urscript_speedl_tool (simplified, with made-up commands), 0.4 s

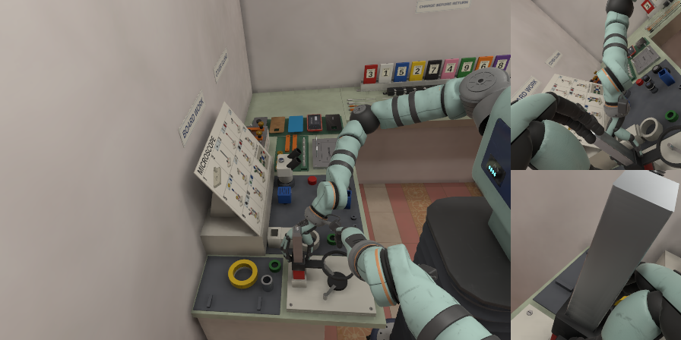R 29 758 550, -3 91 -41, -100 0 8, 36, tips 14 15 104, 18 64 105, 4 64 105. L 123 555 398, -6 96 26, 21 27 -94, 40, tips 13 -13 104, 17 -66 106, 4 -66 105. Base. Camera 1681, -8 62 78, 99 12 0

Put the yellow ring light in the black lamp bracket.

right: speedl(in_tool([0.005, 0.002, -0.091, 0.00, 0.00, 0.00]), a=5)
right: rq_move(98)
right: set_thumb([-0.003, -0.009, 0.003])
right: set_index([0.000, 0.010, 0.000])
right: set_middle([-0.003, 0.009, 0.000])
left: speedl(in_tool([0.000, -0.001, 0.000, 0.00, 0.00, 0.00]), a=5)
left: rq_move(128)
left: set_thumb([0.000, 0.000, 0.000])
left: set_index([0.000, 0.000, 0.000])
left: set_middle([0.000, 0.000, 0.000])
set_base([0.000, 0.000, 0.000])
